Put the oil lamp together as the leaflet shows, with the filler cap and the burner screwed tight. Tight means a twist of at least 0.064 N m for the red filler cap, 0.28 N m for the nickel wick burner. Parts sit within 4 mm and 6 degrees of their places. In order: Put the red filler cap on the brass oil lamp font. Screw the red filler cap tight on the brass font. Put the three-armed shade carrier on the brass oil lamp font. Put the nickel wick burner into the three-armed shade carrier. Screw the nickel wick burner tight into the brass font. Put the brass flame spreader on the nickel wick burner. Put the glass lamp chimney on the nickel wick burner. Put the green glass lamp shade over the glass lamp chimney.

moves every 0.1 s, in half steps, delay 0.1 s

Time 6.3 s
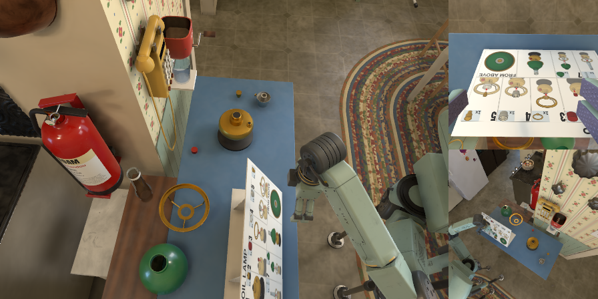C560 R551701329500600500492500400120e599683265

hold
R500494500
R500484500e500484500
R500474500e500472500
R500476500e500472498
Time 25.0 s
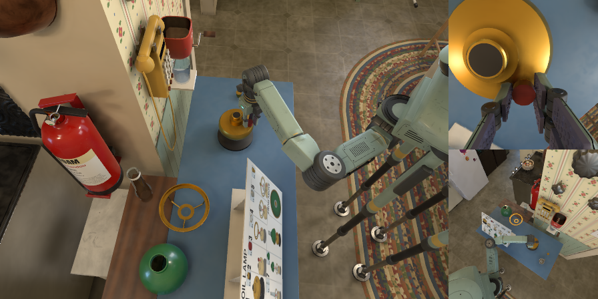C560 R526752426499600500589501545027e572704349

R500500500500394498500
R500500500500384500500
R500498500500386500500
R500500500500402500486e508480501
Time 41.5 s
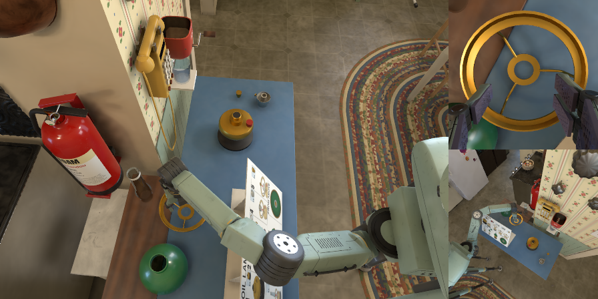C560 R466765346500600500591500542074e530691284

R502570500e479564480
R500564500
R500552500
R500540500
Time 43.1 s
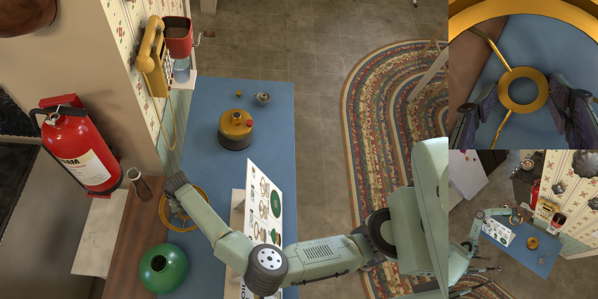C560 R466783346500600500591500542061e526702282

hold
R500478500
R500452498500498500500
R503422496502492500500
R507408495502486500500e513478482
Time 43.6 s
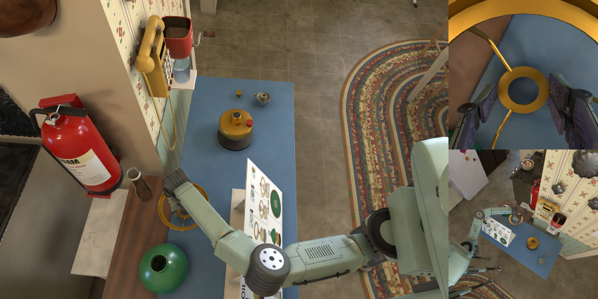C560 R466774346500600501590500544061e528698281

R516402489504480501500e514492464
R524400478504476501500e518494454
R531400471504476501500e522488453
R538400468502476500500e522490455
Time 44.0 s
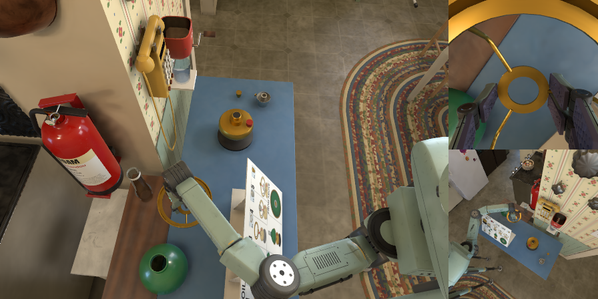C560 R471753342498600504582500558061e532695272

R538412468502478498500e525484462
R538422470502480498500e527472470
R531438475500484498500
R523456484500488498500
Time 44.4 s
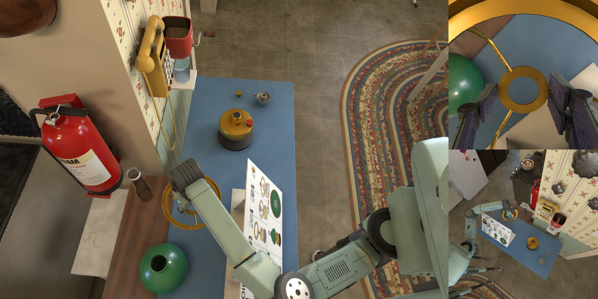C560 R478737336497600505573499569061e538691265

R512478492
hold
R500500500498500500500
hold
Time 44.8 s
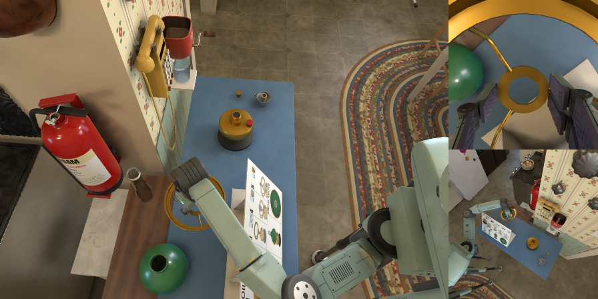C560 R480734335498600505571498571061e539689264

hold
B500496497
B501490493
B501483488
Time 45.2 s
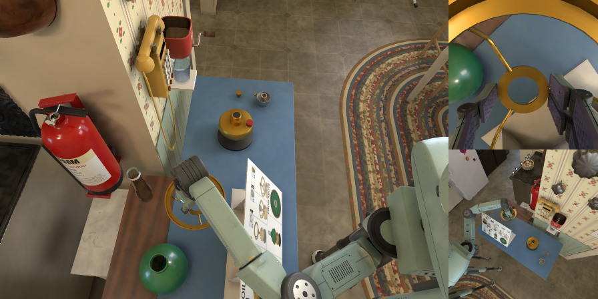C560 R480734336498600504571498571061e539689265

B501477483
B501471478
B501466474
B501462472
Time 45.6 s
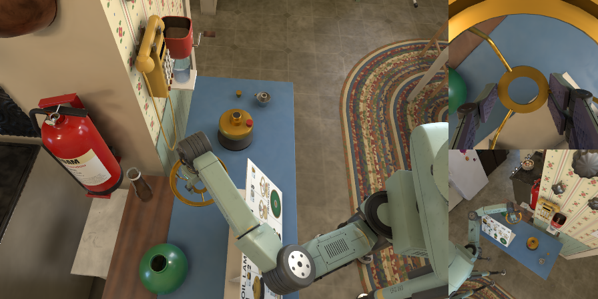C560 R483734360498600504575498566061e537689286

B502459470
B502459469
B502458468
B501459469
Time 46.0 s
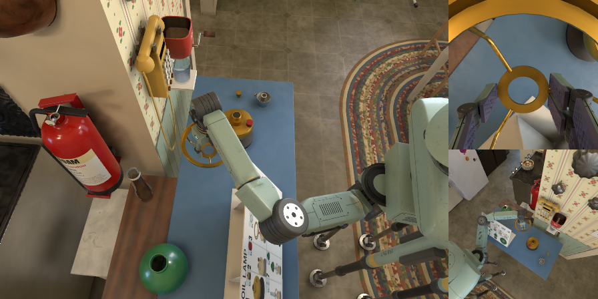C560 R490734394499600504581499559061e538689315

B501461471
B501465474
R500498498 B501470477
B501476482
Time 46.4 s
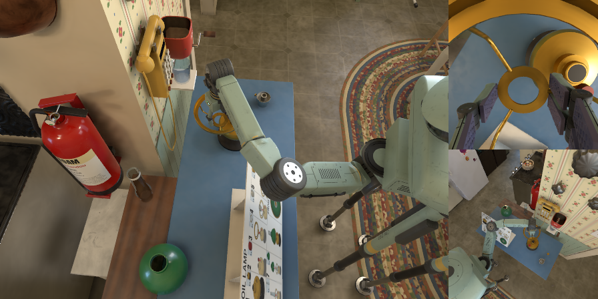C560 R500734423499600504585499552061e540689340

B501482486
B501488491
hold
hold
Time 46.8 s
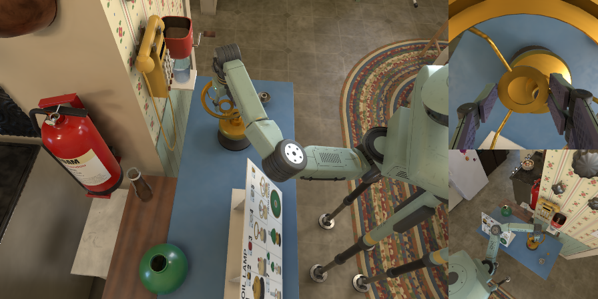C560 R503734433499600504587499550061e542689350

hold
hold
hold
R519506497498490500500e497510495
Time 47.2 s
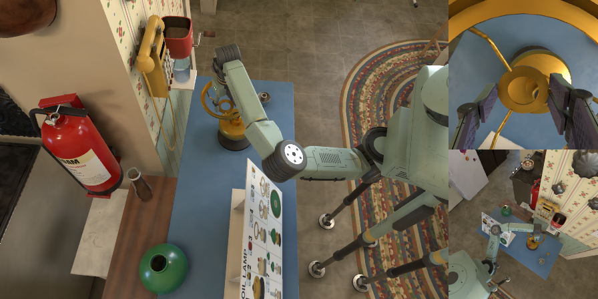C560 R503734432499600505587499550061e542689349

R538510494494480499500e496516489
R548514492494476499500e500508486
R550518490494478497500
R534526492496486497500
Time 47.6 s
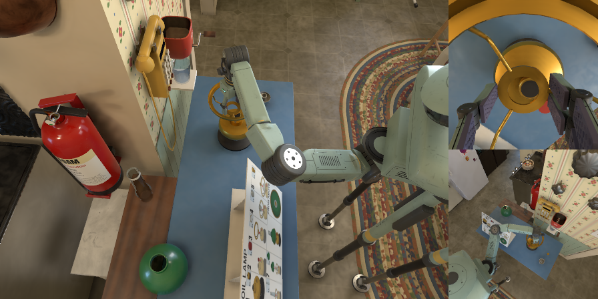C560 R511736431499600501579500561061e542691347

R513530496
R500522500
hold
R500498500
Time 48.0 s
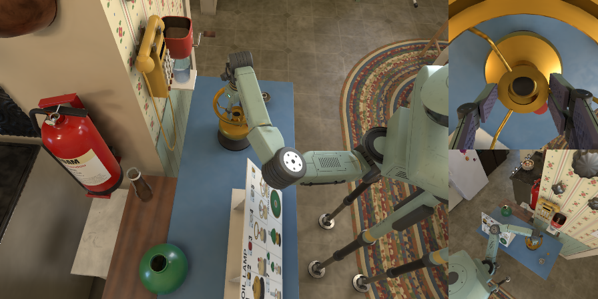C560 R514741431500600500576500564061e542692345

hold
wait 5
R498502498
R498506498
R500510500
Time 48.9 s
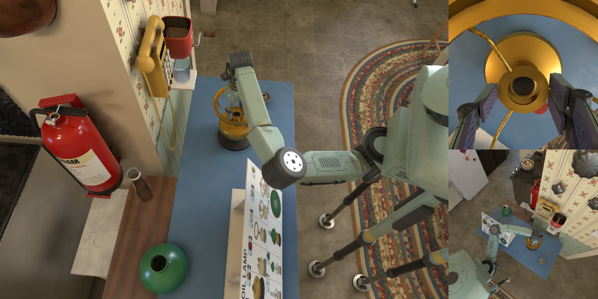C560 R514741430500600500577500564061e542692345

R500510500500502500500
R500508500
R500506500
R502508500
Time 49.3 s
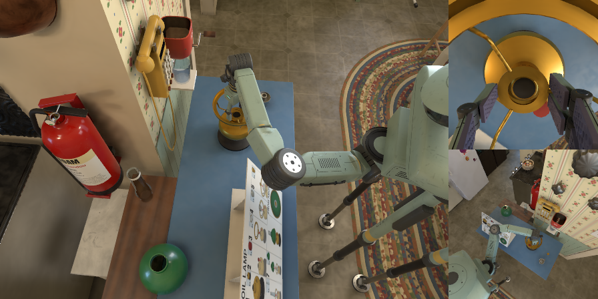C560 R514743430500600500577500564061e541693345

R502510500
R500512500
R500512500
R500512500
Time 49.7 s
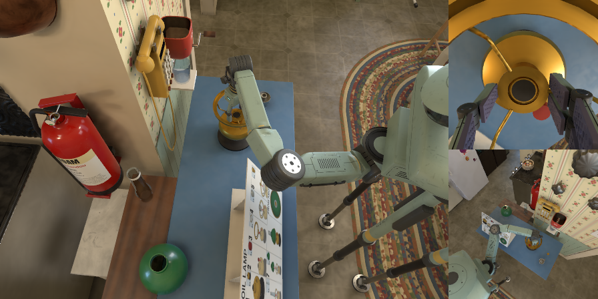C560 R514746430500600500577500564061e541694344

R500510500
R500506500
R500504500
hold
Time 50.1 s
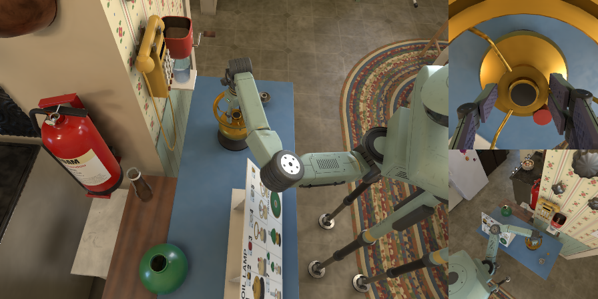C560 R514748430500600500577500564061e541695344

R500502500
hold
hold
R500502500500500500511
hold
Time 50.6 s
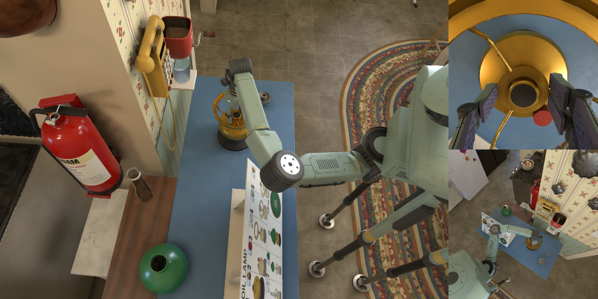C560 R514748430500600500577500564061e541695344

hold
hold
R500492500
R500470500
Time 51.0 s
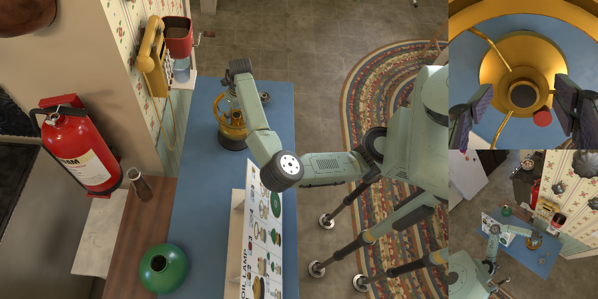C560 R514748430500600500577500564072e541695344

R500444500
R500416500
R507412509500496500504
R527430541498486498500e502470545
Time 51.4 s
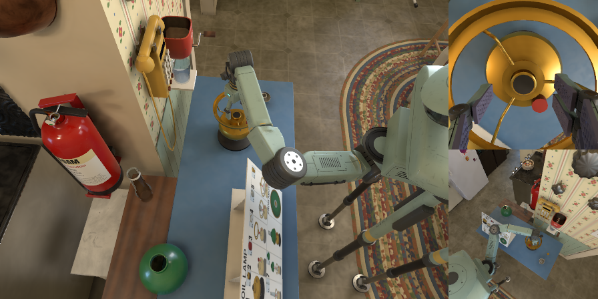C560 R514735430500600501577500564072e543688347

R548456573498478498500e487492567
R559474591498476500500e487494579
R563482596498480500500
R561492594500482500500e498492583
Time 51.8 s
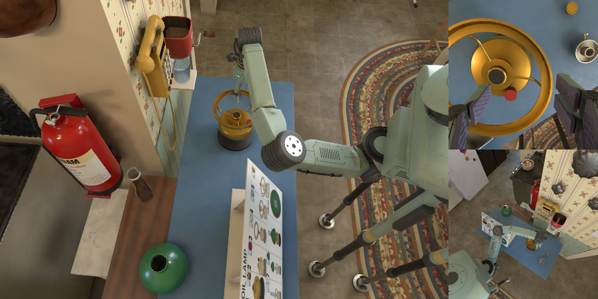C560 R524726446501600499567500575076e541685362

R561510594500482500500e490516582
R557538585500480500500e490526573
R554560576502480500500
R548580563502478500500
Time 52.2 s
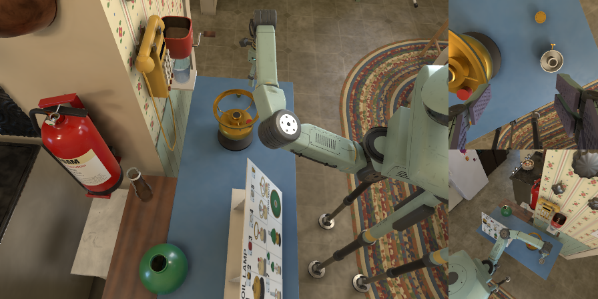C560 R537730464501600499556501583076e540689378

R540592549502478500500
R530596538502478500500
R524590526502480500500
R514572515502482500500
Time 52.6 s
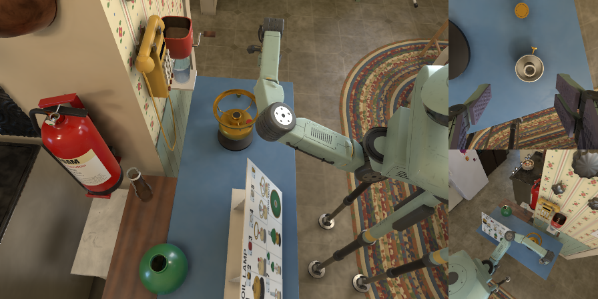C560 R545749474500600499542501591076e539695385

R507550505502486500500
R502524500
hold
hold
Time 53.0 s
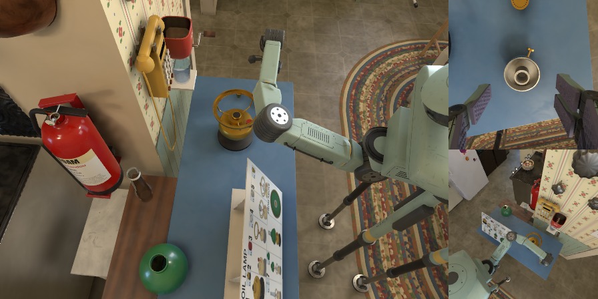C560 R546758475500600500534500594076e538697385

R500522498
R500544498
R500558498
R500560498
